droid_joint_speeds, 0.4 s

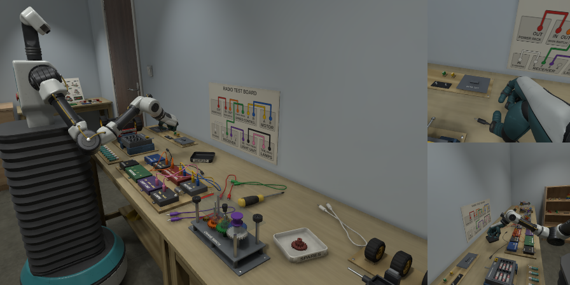R joints 17 32 110 46 -75 34, 530 -286 133, 9 51 -86, 98 -17 0, 8, tips 18 30 107, 18 64 108, 6 43 74, -10 40 67, -22 39 60. Torso joints 341. Base. Camera -95 -1645 533, 53 79 -31, 82 -57 -3

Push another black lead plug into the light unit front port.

[-0.14, -0.21, -0.31, -0.12, 0.32, -0.30, 0.91, 0.000, 0.000, 0.000, 0.000, 0.000, 0.000, 0.000, 0.000, 0.000, 0.000, 0.000, 0.000, 0.000, 0.000, 0.000, 0.000, 0.000, 0.000, 0.000]
